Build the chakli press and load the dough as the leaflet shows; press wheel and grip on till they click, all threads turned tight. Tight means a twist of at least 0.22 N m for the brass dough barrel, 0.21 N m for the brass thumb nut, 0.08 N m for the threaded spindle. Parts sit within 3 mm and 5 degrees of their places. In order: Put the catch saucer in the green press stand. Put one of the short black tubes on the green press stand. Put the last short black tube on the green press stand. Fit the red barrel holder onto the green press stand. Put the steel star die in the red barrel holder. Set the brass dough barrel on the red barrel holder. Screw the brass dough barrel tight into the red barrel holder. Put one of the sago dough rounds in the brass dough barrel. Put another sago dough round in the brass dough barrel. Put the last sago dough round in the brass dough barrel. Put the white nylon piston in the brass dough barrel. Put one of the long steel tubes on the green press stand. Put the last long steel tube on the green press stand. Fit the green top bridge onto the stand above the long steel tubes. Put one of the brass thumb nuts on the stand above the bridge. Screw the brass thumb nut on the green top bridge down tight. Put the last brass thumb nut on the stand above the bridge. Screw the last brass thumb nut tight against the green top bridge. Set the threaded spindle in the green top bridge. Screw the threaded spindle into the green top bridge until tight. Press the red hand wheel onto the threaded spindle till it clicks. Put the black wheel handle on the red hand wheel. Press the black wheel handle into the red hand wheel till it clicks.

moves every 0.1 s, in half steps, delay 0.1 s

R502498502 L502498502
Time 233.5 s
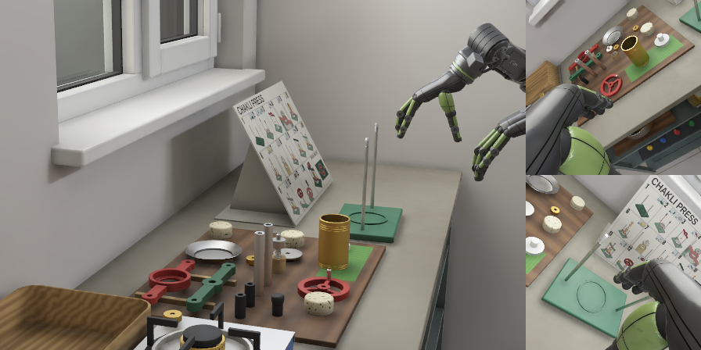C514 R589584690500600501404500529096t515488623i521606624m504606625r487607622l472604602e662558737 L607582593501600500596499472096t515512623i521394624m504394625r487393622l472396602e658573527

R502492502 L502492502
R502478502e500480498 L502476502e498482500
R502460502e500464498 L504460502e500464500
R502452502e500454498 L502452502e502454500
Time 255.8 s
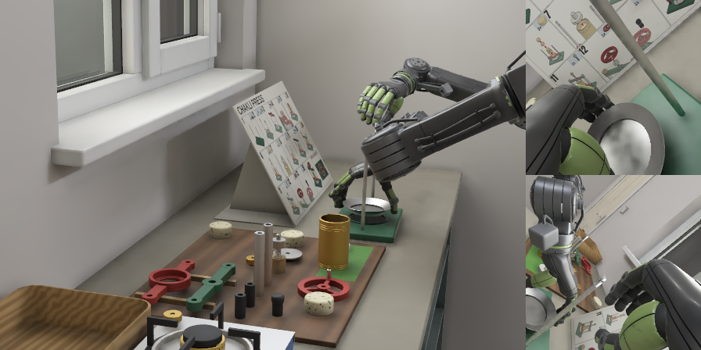C514 R569590741456581461463444426030t515525624i521569626m504570625r488570622l472572609e664580755 L560631706495600502592506462096t515522618i522401624m504403625r488400621l472388597e560580623

L503508493
L501508494500500498500
L501506496
L500506498
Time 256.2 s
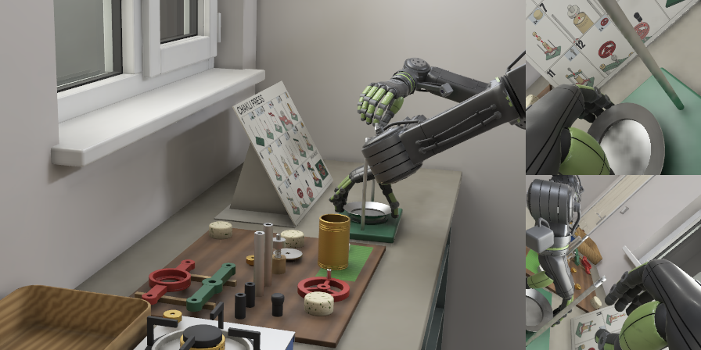C514 R569590741456581461463444426030t515525624i521569626m504570625r488570622l472572609e664580755 L560633705496600502592505462096t515522618i522401624m504403625r488400621l472388597e560581622

L500506500
L502506498
L502506498
L502504498
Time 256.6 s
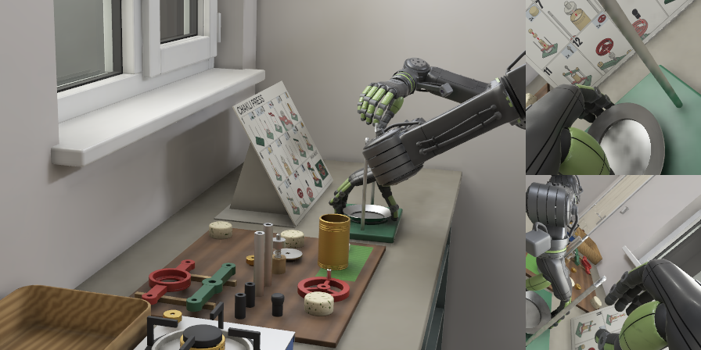C514 R569590741456581461463444426030t515525624i521569626m504570625r488570622l472572609e664580755 L560635705496600502592505462096t515522618i522401624m504403625r488400621l472388597e561581622

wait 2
Lt500499500i500503500m500499500
Lt500499500i500500501m500500501
Lt500502499i500498500m500498500r500498500l500498498
Lt500505497i500496500m500496500r500495500l500496496
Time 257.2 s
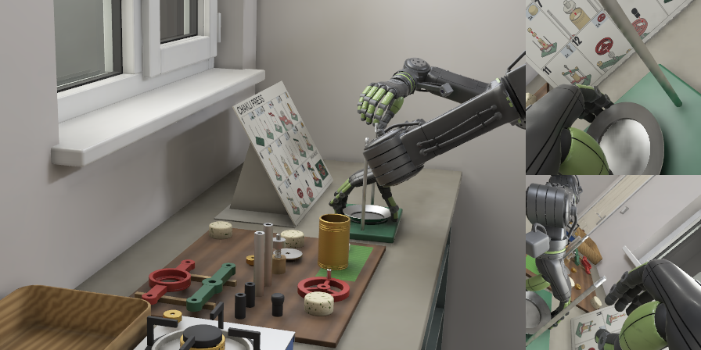C514 R569590741456581461463444426030t515525624i521569626m504570625r488570622l472572609e664580755 L560635705496600502592505462096t516522617i522400623m504403625r488400621l472388597e561582622

Lt500509495i500489498m500483496r500484495l499493494
Lt499510492i499482493m500481494r500485494l499494495
Lt499504497i499488494m500482493r500490495l499496497
Lt500496502i499495497m500494497l500502502
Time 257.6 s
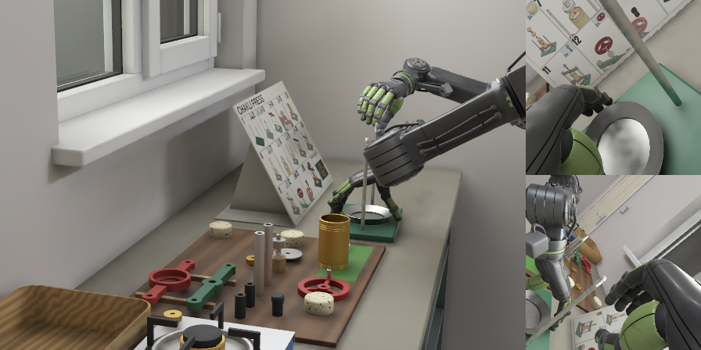C514 R569590741456581461463444426030t515525624i521569626m504570625r488570622l472572609e664580755 L560635705496600502592505462096t515531612i522388621m504388622r487386617l472383593e561582622

L502486498t500492505i499500499m500500499l501504504
L502468498t501492505
L500454498i500501500
L500452498
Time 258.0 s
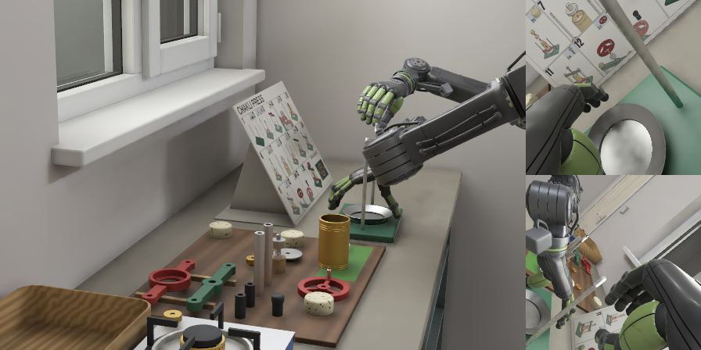C514 R569590741456581461463444426030t515525624i521569626m504570625r488570622l472572609e664580755 L561632705496600502592505462096t515525615i521384618m504383619r487383615l472386595e560581622

L500462498
hold
hold
Lt501500500
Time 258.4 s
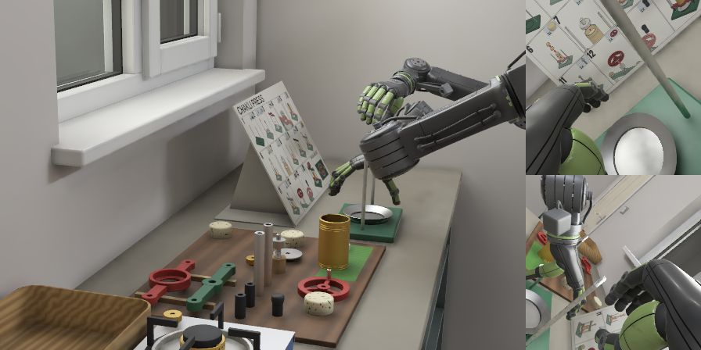C514 R569590741456581461463444426030t515525624i521569626m504570625r488570622l472572609e664580755 L560625705496600502592505462096t516523617i521384618m504383619r487383615l472386595e559578622

L502498500
Li500501501m500501501
Lt500498502i501503503m500502502r500509503l500501501
Lt500494504i502506504m501505503r500543501l501520510
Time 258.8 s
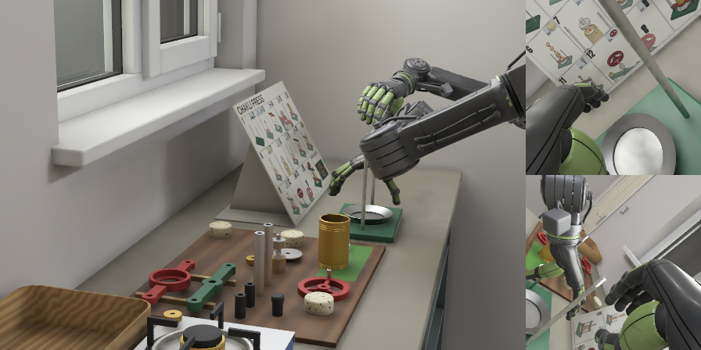C514 R569590741456581461463444426030t515525624i521569626m504570625r488570622l472572609e664580755 L560625705496600502592505462096t517522617i521385619m504384620r487385616l472387596e559578622

Lt499491505i502509505m502508505r501567480l504555506
Lt499492504m502508505r502563456l507570478
Lr503534455l505550457
Lt499497501i500502501l503520462
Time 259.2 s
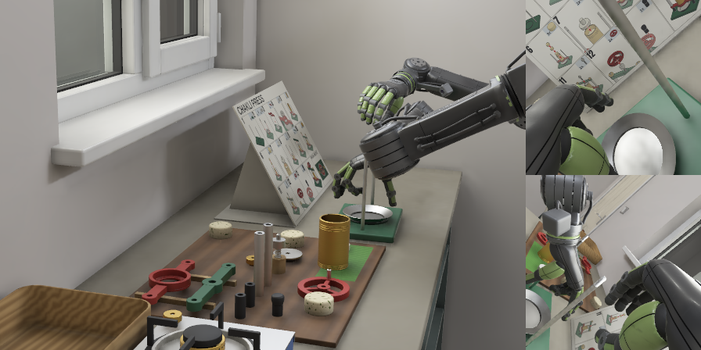C514 R569590741456581461463444426030t515525624i521569626m504570625r488570622l472572609e664580755 L560625705496600502592505462096t516514622i523393624m506392625r489457587l477454591e559578622

Ll500502481
Lr500500494l501500493
hold
L500486498t500483501i500512501m500512499r500499497e494488501
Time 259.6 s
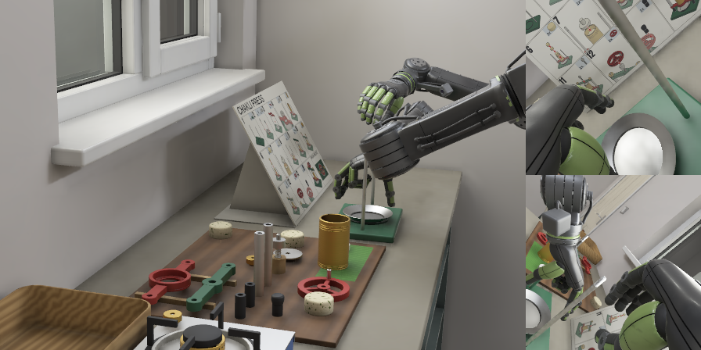C514 R569590741456581461463444426030t515525624i521569626m504570625r488570622l472572609e664580755 L560625705496600502592505462096t515512623i523394624m506393626r490460568l479461561e559578622

L502464498
L502438498t500485501i500513500m500511500
L502416498t500487500i500511500m500513500
L499394494t500485500i500512500m500513500e482456510
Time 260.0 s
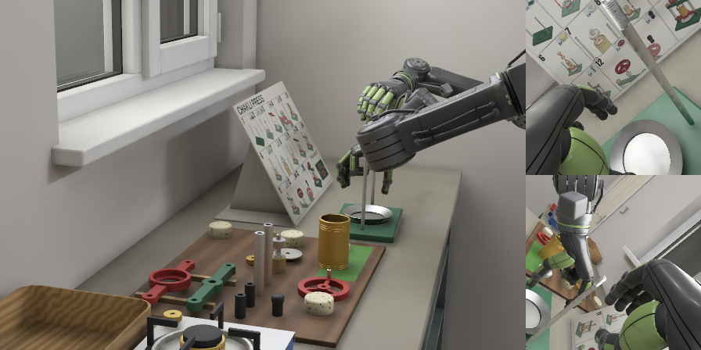C514 R569590741456581461463444426030t515525624i521569626m504570625r488570622l472572609e664580755 L560616705496600502593505462072t515495624i523408625m506406625r490460567l479461560e557575623

L500378490t500486500i500512500m500512500e478442511
L493384467500498500500t500490500i500512500m500512500e476444491
L482408430500496500500t500498500i500510500m500511500e470436451
L472444400500494498500t500499500i500505500m500505500e465430407
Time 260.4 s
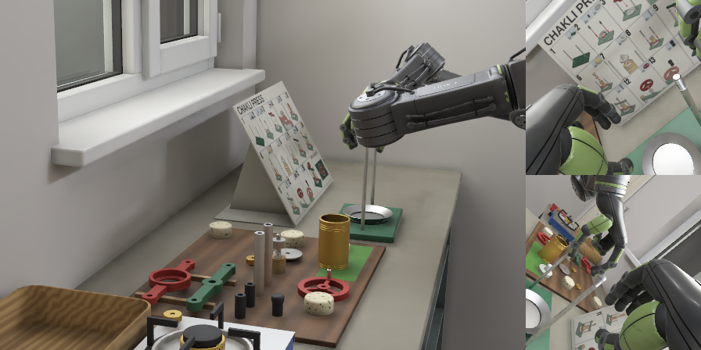C514 R569590741456581461463444426030t515525624i521569626m504570625r488570622l472572609e664580755 L558590698495600502593505464039t515479624i523426625m506425625r490460567l479461560e551561620

L464480381500492498500t500502500i501500500e478454382
L462506373500490498500t500496500i500502500m500501500r500500499l500500499e496486368
L462514371500490498500t500498500i500502500m500503500e510492359
L460514373500490498500t500495499i500503499
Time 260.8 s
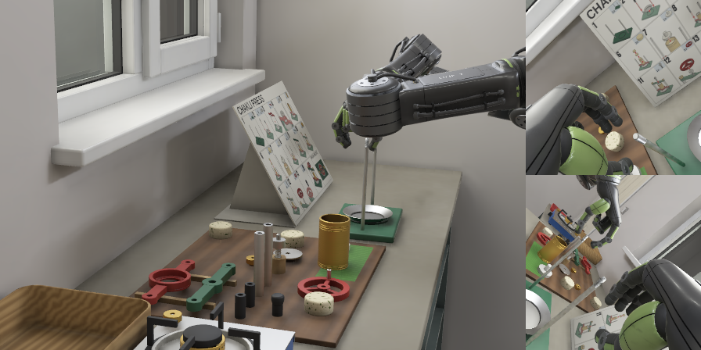C514 R569590741456581461463444426030t515525624i521569626m504570625r488570622l472572609e664580755 L551589675496600502595504469036t515479625i524428625m506427625r490460566l479461559e548555600

L457514376500490498500t500500499i500501500
L453514379498490498500t500501500l500500501
L447512380498490498500
L442512383500492498500
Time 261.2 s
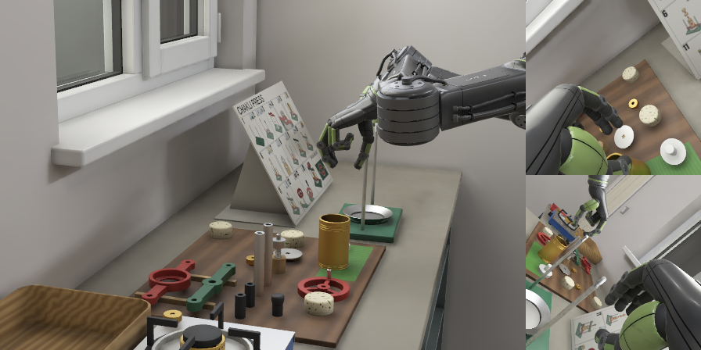C514 R569590741456581461463444426030t515525624i521569626m504570625r488570622l472572609e664580755 L541592648498600502597503476033t515478624i524429625m506429625r490460566l479461560e556551568

L438512384500492500500
L436512386498490500500
L433510389498490500500
L427512392500490498500
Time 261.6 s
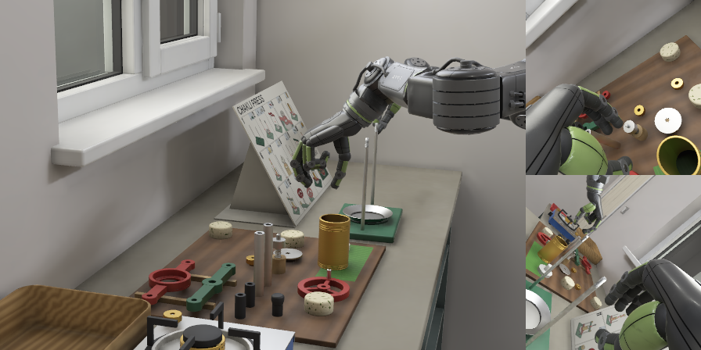C514 R569590741456581461463444426030t515525624i521569626m504570625r488570622l472572609e664580755 L527595624498600501598502482034t515478624i524429625m506429625r490460566l479461560e573542546

L423512393500490498500
L424512395500490500500
L424512397500490500500
L429526402500492500500
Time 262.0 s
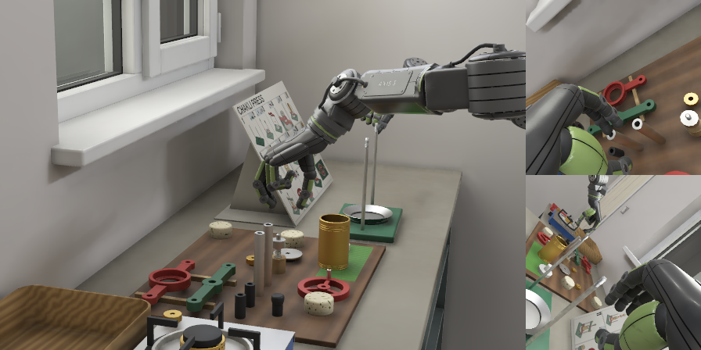C514 R568590741456581461463444426030t515525624i521569626m504570625r488570622l472572609e664580755 L510599600500600501599500490034t515478624i524429625m506429625r490460566l479461560e582536539

L435550411498492500500
L452572432498494500500
L472586465500496500500
L489582488
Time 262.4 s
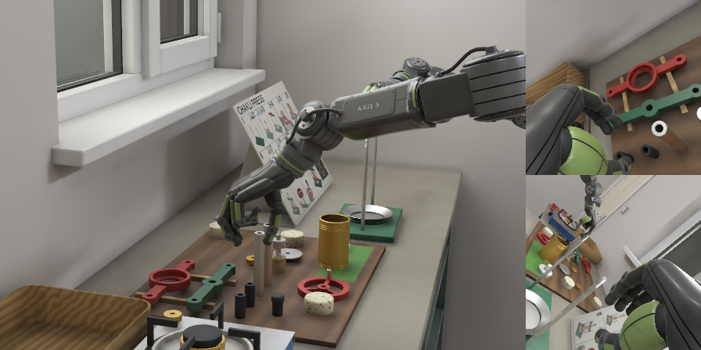C514 R568590741456581461463444426030t515525624i521569626m504570625r488570622l472572609e664580755 L497611583501600501600499495034t515478624i524429625m506429625r490460566l479461560e581536539

L500562498
L504536501
L504514501
hold
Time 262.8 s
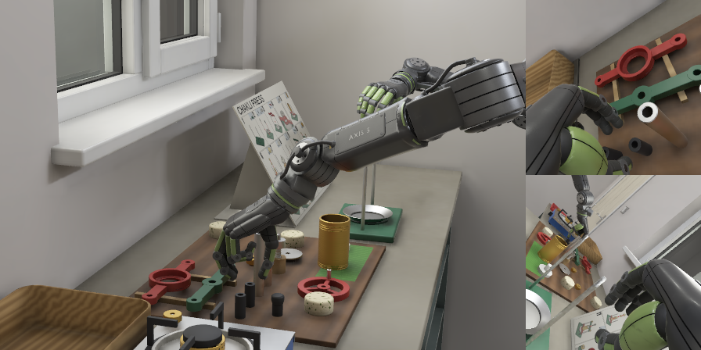C514 R568590741456581461463444426030t515525624i521569626m504570625r488570622l472572609e664580755 L496623582501600501600499495034t515478624i524429625m506429625r490460566l479461560e578540542

hold
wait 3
L503496504
hold
hold
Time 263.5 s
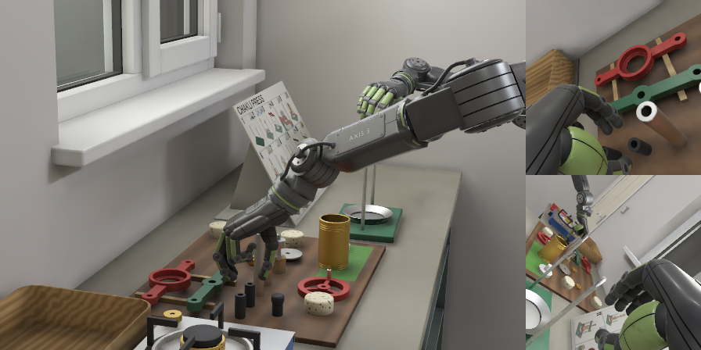C514 R569590741456581461463444426030t515525624i521569626m504570625r488570622l472572609e664580755 L497623582500600501600500495034t515478624i524429625m506429625r490460566l479461560e577540542

L504498501
hold
L502498502
L503504505
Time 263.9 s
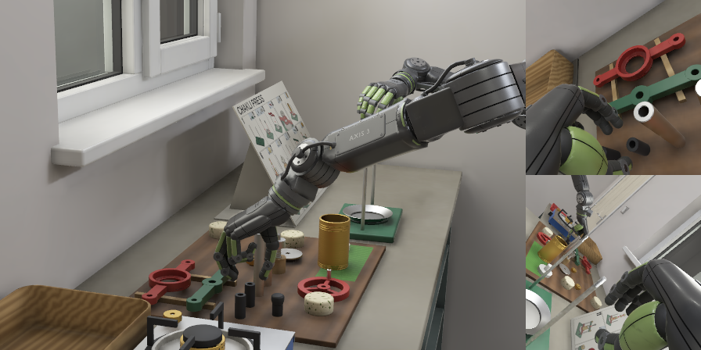C514 R568590741456581461463444426030t515525624i521569626m504570625r488570622l472572609e664580755 L497624583500600501600500495034t515478624i524429625m506429625r490460566l479461560e578540542

L506512511498500502500
L507522513
L506526509
L503524504
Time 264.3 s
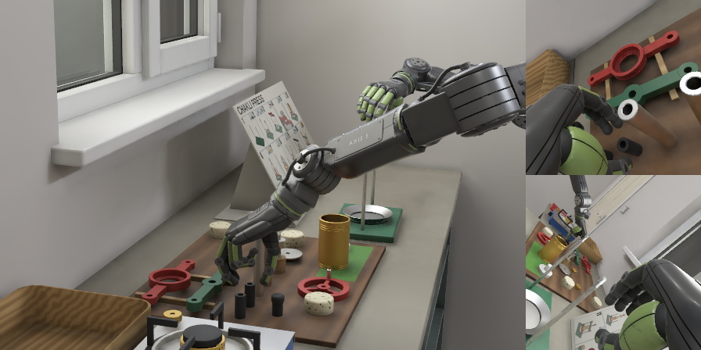C514 R569590741456581461463444426030t515525624i521569626m504570625r488570622l472572609e664580755 L497627585500600500600500495034t515478624i524429625m506429625r490460566l479461560e576542543

L502516500
L502508500
hold
hold
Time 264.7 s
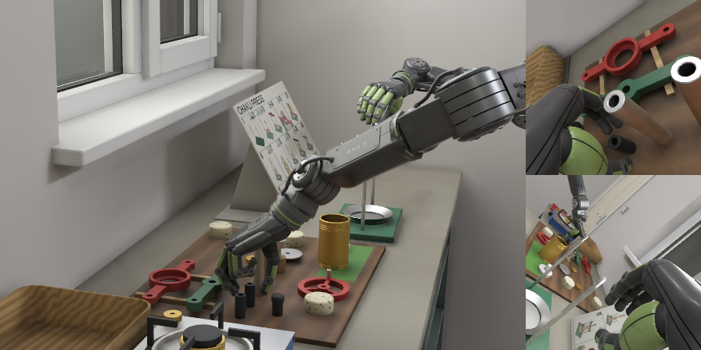C514 R568590741456581461463444426030t515525624i521569626m504570625r488570622l472572609e664580755 L497631585500600500600500495034t515478624i524429625m506429625r490460566l479461560e575543544

hold
Lt500495500i500505500m500505500
hold
Lt500495500i500505500m500505500
Lt500496500i500505500m500505500
Lt500496500i500505500m500505500
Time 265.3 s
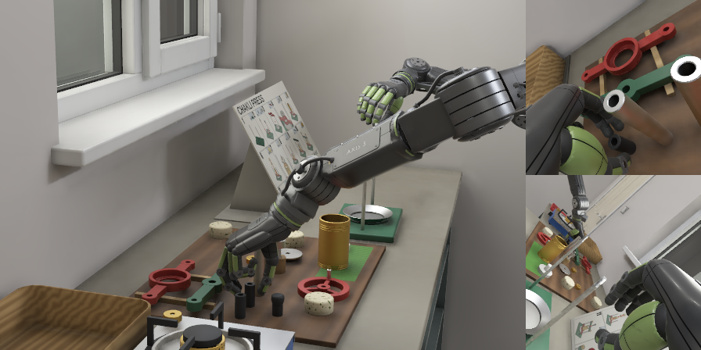C514 R568590741456581461463444426030t515525624i521569626m504570625r488570622l472572609e664580755 L497631585500600500600500495024t515473624i524435625m506434625r490460566l479461560e575543544

Lt500496500i500505500m500505500
Lt500496500i500505500m500505500
Lt500496500i500505500m500505500
Lt500498500i500506500m500505500
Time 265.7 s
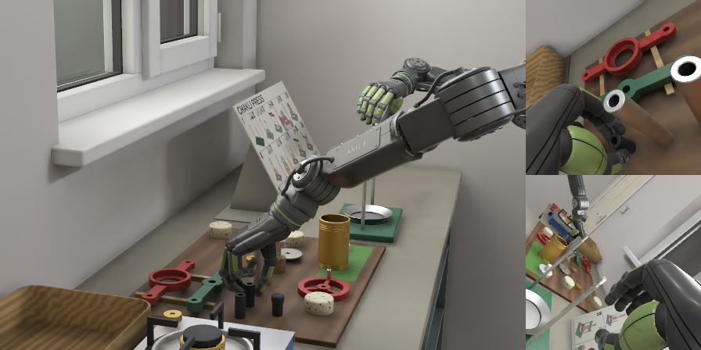C514 R569590741456581461463444426030t515525624i521569626m504570625r488570622l472572609e664580755 L497631585500600500600500495014t515469624i524440626m506440625r490460566l479461560e575543544

Lt500501500i500501500m500505500
Lt500496499i500502499m500501499
Lt501490497i499503498m500501498r500500499l500500498
Lt501485496i499506498m500503498r500500497l501500497
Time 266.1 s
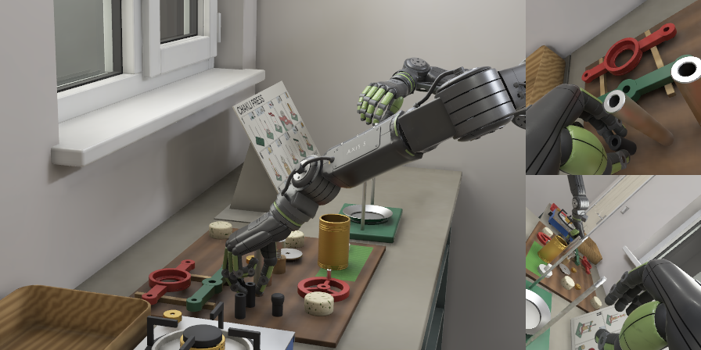C514 R569590741456581461463444426030t515525624i521569626m504570625r488570622l472572609e664580755 L497631585500600500600500495012t515470625i524443626m506444626r490460566l479461560e575543544

Lt501489497i499505498
L504488501r500500497l501499497
L502476502t501491498r500500497
L502458502l500500498
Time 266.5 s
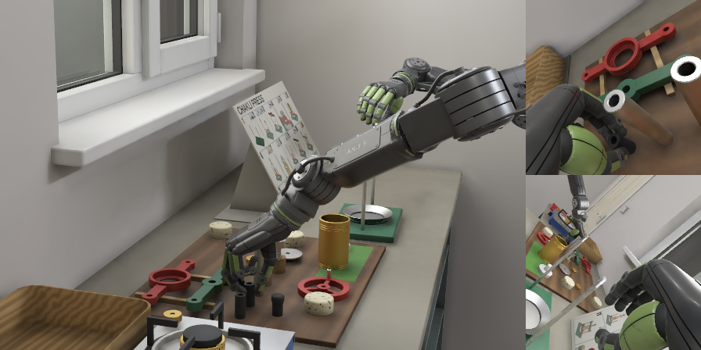C514 R568590741456581461463444426030t515525624i521569626m504570625r488570622l472572609e664580755 L497630585500600500600500495009t515467624i524443625m506443625r490460562l479460556e576542543

L502442502r500500497l500500498
L504426499
L504410501m500504498r500499497l500499498
L506396507e521482483
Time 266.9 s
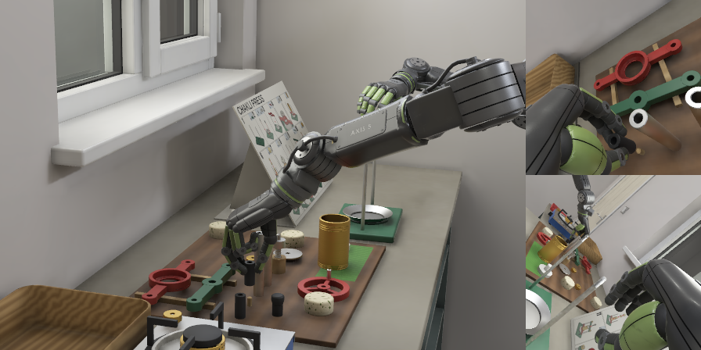C514 R568590741456581461463444426030t515525624i521569626m504570625r488570622l472572609e664580755 L497619585499600500600501495009t515467624i524443625m506443625r490460559l479460554e578539541

L511384516e520490486
L525394542500502498500t502490497i499506498r499499499l500499498
L540418576500506500500t502489496m500505497
L551448602500508500500t502487496i498507498m500506497r500499499
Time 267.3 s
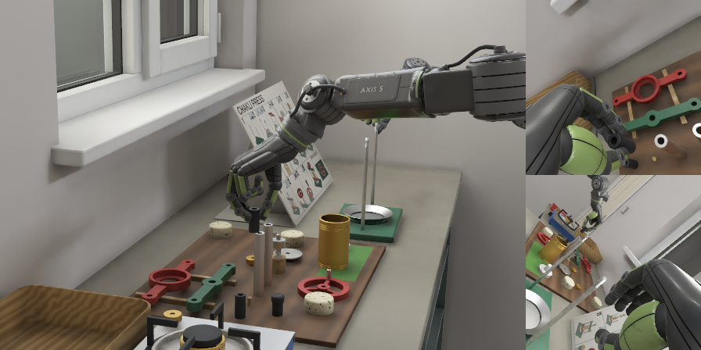C514 R569590741456581461463444426030t515525624i521569626m504570625r488570622l472572609e664580755 L500596589500600500600500495009t515467624i524443625m506443625r490459557l479459552e583536538

L557470613500508500500r500499499
L560482616500508500500
L560484616500508500500t502488496r500499499
L560484616500508498500
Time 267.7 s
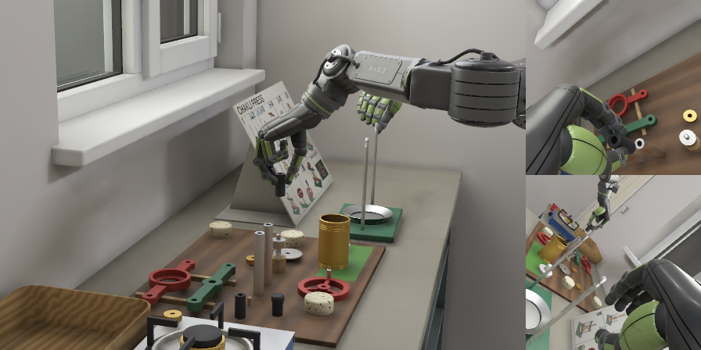C514 R568590741456581461463444426030t515525624i521569626m504570625r488570622l472572609e664580755 L511589612499600500599501489009t515467624i524443626m507443625r490458556l478459551e576539543

L558484617500508498500
L558484617500510500500
L561484618500510500500e435524595
L560484616500508500500
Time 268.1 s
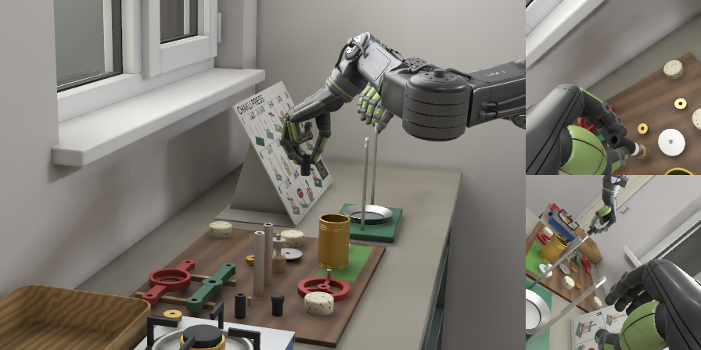C514 R568590741456581461463444426030t515525624i521569626m504570625r488570622l472572609e664580755 L523586638500600500598500482009t515467624i524443626m507443625r490457556l478459551e562547558

L560482616500508500500
L562484616500508498500t502490497m499505498
L560484616500508500500t502491498i499506498m499504499
L560484616502510500500t502490497m499505498e479504629
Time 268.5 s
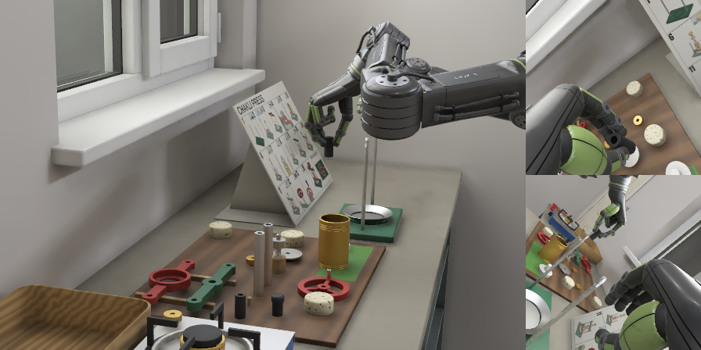C514 R568590741456581461463444426030t515525624i521569626m504570625r488570622l472572609e664580755 L536583663500600499597500476009t515467624i524443626m507443625r490457556l478459551e551551583

L560482616502510500500m500504498e486474623
L560484614500508500500t501489497i498507498e494448620
L560484614500508500500t501488497m500504498e506448621
L559482612502508500500t501487496i498508497m500505498e515450613
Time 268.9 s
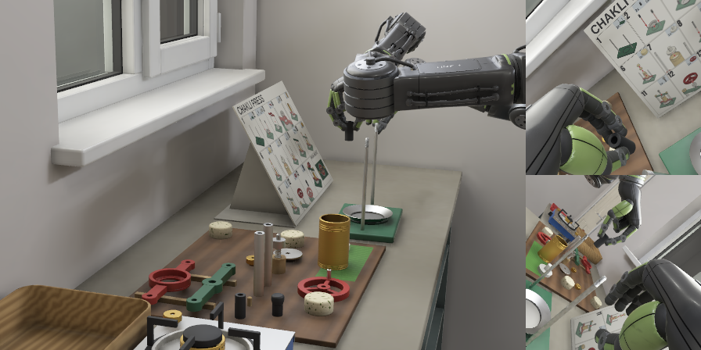C514 R569590741456581461463444426030t515525624i521569626m504570625r488570622l472572609e664580755 L549580688500600499595500470009t516467624i524443626m506443625r490457556l478459551e547547610

L557484609502508500500e526466609
L550486596500508500500e532482600
L545486583502508500500
L535492564e529486562
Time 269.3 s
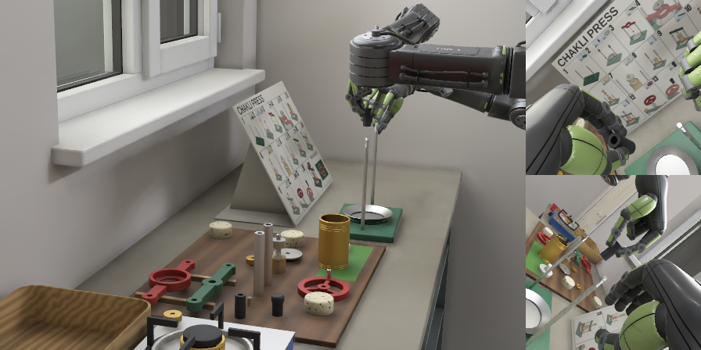C514 R569590741456581461463444426030t515525624i521569626m504570625r488570622l472572609e664580755 L560577712500600499594500465009t515467624i524443626m506443625r490457556l478459551e552539634

L526492546502504500500e523478544
L516492527e515476525
hold
hold
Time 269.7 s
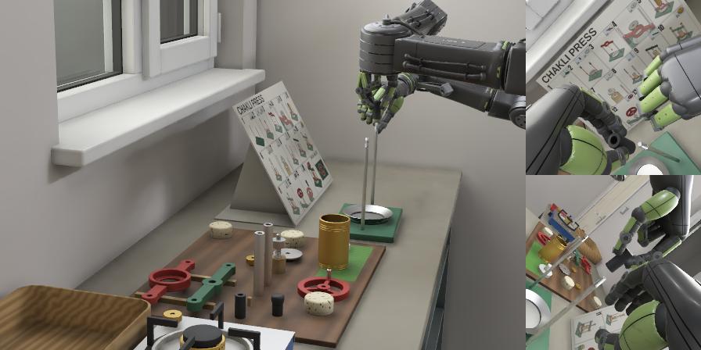C514 R569590741456581461463444426030t515525624i521569626m504570625r488570622l472572609e664580755 L566575724500600499592499462009t515467624i524443626m506443625r490457556l478459551e558534644

hold
hold
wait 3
L499498496
L499500494
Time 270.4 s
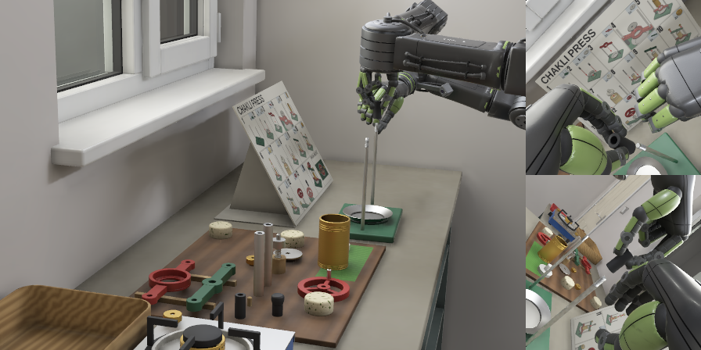C514 R569590741456581461463444426030t515525624i521569626m504570625r488570622l472572609e664580755 L566575724500600500592500462009t515467624i524443626m506443625r490457556l478459551e558534644

hold
hold
hold
L502498498500500502500
L502500500
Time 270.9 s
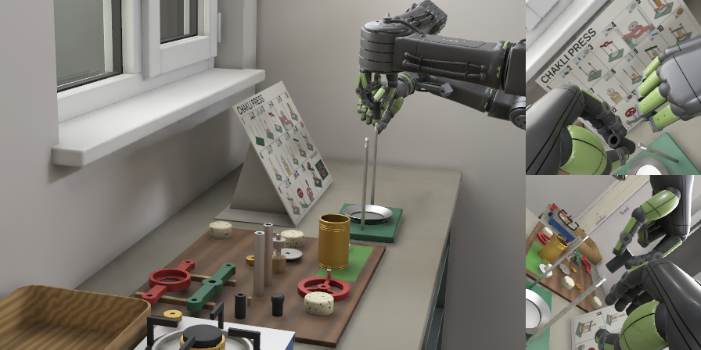C514 R569590741456581461463444426030t515525624i521569626m504570625r488570622l472572609e664580755 L566576723500600500592499462009t515467624i524443626m506443625r490457556l478459551e557534644

L502502502502500502500
L502506502504500501500
L502506502
L503504504502500502500
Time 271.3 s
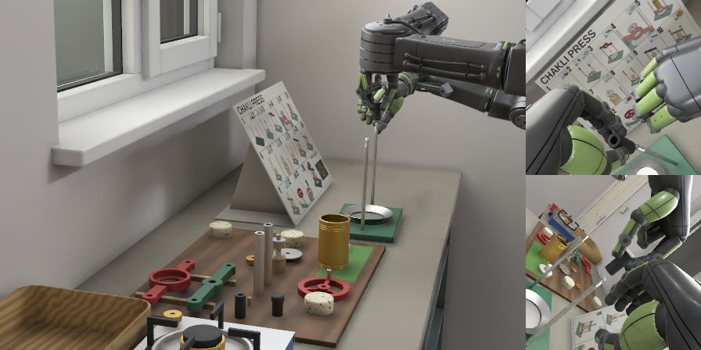C514 R569590741456581461463444426030t515525624i521569626m504570625r488570622l472572609e664580755 L566577724499600501592501462009t515467624i524443626m506443625r490457556l478459551e557535644

L503504504503500504500
L502506500502500502500
L502506498
L499506496
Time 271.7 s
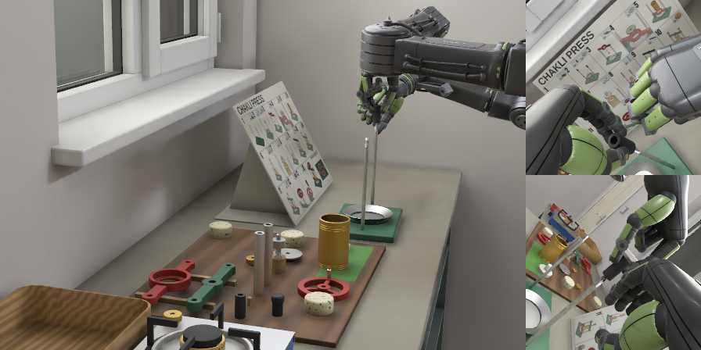C514 R569590741456581461463444426030t515525624i521569626m504570625r488570622l472572609e664580755 L567578725498600503592503462009t515467624i524443626m506443625r490457556l478459551e558536645

L499508496
L499508496
L502508498
L502508498
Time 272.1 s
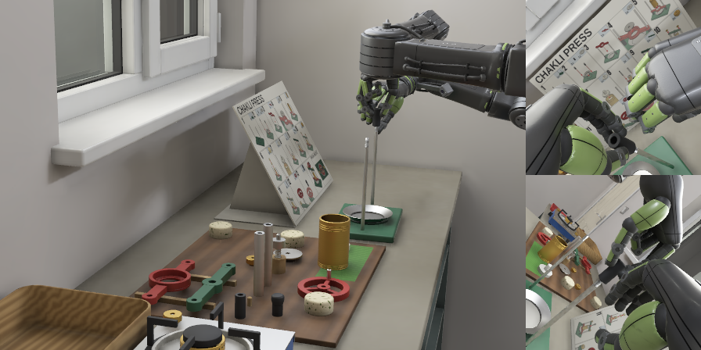C514 R569590741456581461463444426030t515525624i521569626m504570625r488570622l472572609e664580755 L567580725498600503592503462009t515467624i524443626m506443625r490457556l478459551e558537644

L502506498
hold
hold
L499510496
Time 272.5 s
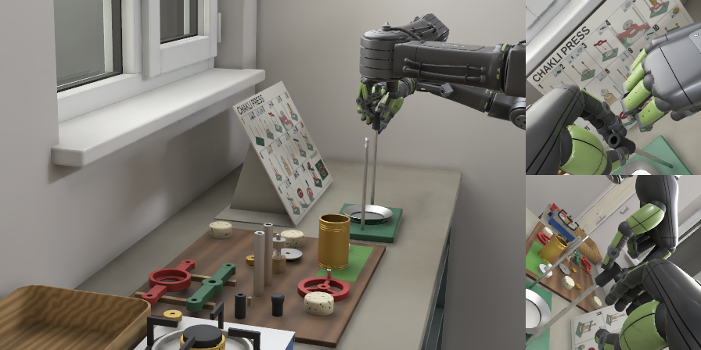C514 R569590741456581461463444426030t515525624i521569626m504570625r488570622l472572609e664580755 L567582725498600503592503462009t515467624i524443626m506443625r490457556l478459551e558538644

L499524496502500500500t502489497i499507498
L499536496509500496500
L497542495521500492500t502490497m500504498
L496542491528502488500i498506498
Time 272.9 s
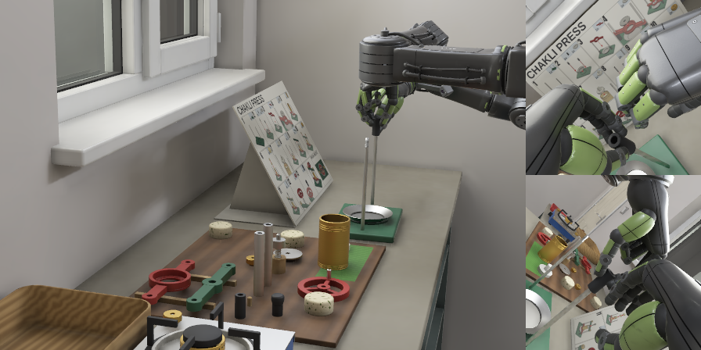C514 R569590741456581461463444426030t515525624i521569626m504570625r488570622l472572609e664580755 L567587725499600506592503462009t516467624i524443626m506443625r490457556l478459551e557542643

L496540491532502487500e478544443
L496540493534500487500
L496544493532500487500
L498554492525502491500
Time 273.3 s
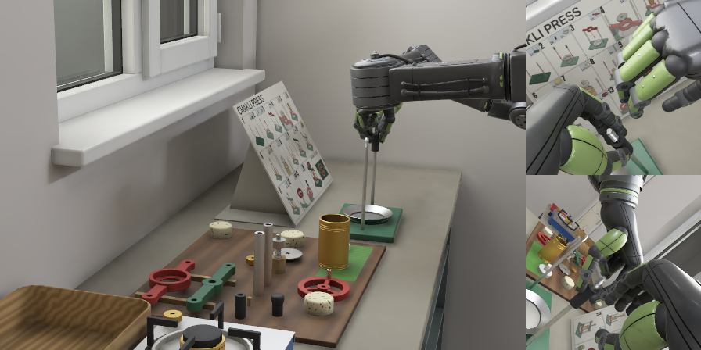C514 R569590741456581461463444426030t515525624i521569626m504570625r488570622l472572609e664580755 L566596725509596528592503462010t516468624i524443626m506444624r490457556l478459551e553552632

L499566494517500493500
L498572498509500496500t500489497m500503500e507542484
L498572498t499491498i499505498m500502500
L498568498t499492498m500501500
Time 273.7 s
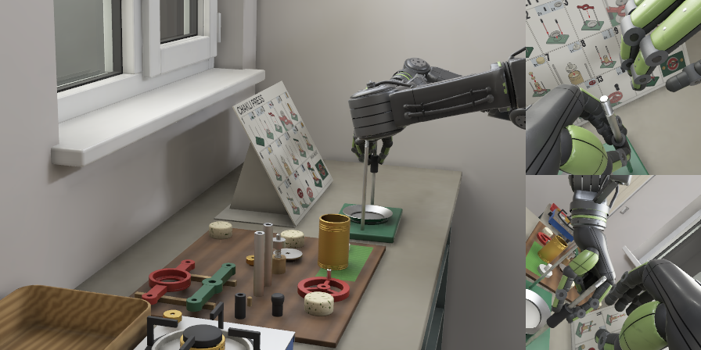C514 R569590741456581461463444426030t515525624i521569626m504570625r488570622l472572609e664580755 L566611725514590540592503461010t516468625i524443626m506444625r490457556l478459551e553564624

L498568498t500491497
L498558498t500489497m500502499
L497548496t500488496i499505498e509520502
L495536497t500489497
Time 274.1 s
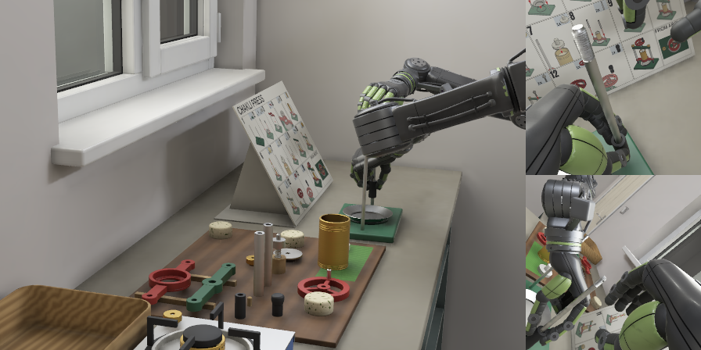C514 R569590741456581461463444426030t515525624i521569626m504570625r488570622l472572609e664580755 L566624725514590541592503461010t516468624i524443626m506444625r490457556l478459551e555570624

L495524497
L495512497
hold
hold
